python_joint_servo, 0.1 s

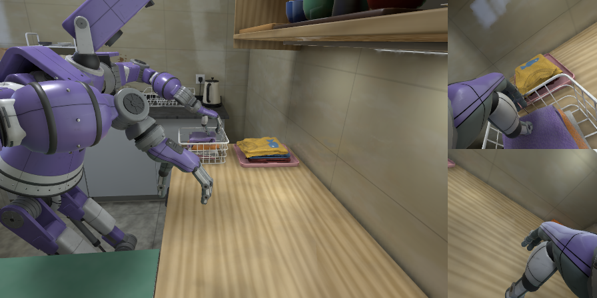R joints 78 96 -51 141 63 -64 56, 395 -310 203, 0 0 -100, 100 -5 0, 83, tips 15 -2 125, 21 96 126, 4 96 126, -13 96 122. L joints 119 88 -113 125 31 -50 74, 473 365 121, 17 4 -98, -97 -19 -18, 30, tips 15 -25 124, 21 -69 125, 4 -69 125, -12 -70 122. Torso joints 427. Base. Camera 451 -825 528, 6 92 -38, 100 -5 4
right.servo_j([1.353, 1.681, -0.896, 2.453, 1.095, -1.113, 0.978])
right.gripper.move(0.083)
right.move_thumb(0.015, -0.002, 0.125)
right.move_index(0.021, 0.096, 0.126)
right.move_middle(0.004, 0.096, 0.126)
right.move_ring(-0.013, 0.096, 0.122)
left.servo_j([2.083, 1.537, -1.975, 2.188, 0.536, -0.873, 1.287])
left.gripper.move(0.030)
left.move_thumb(0.015, -0.025, 0.124)
left.move_index(0.021, -0.069, 0.125)
left.move_middle(0.004, -0.069, 0.125)
left.move_ring(-0.012, -0.070, 0.122)
torso.move(0.427)
base.move(0.000, 0.000, 0.000)

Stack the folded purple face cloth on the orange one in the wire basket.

right.move_thumb(0.015, -0.001, 0.125)
right.move_index(0.021, 0.095, 0.126)
left.servo_j([2.081, 1.536, -1.976, 2.189, 0.529, -0.872, 1.291])
left.move_thumb(0.015, -0.024, 0.124)
left.move_index(0.021, -0.070, 0.125)
left.move_ring(-0.012, -0.070, 0.121)
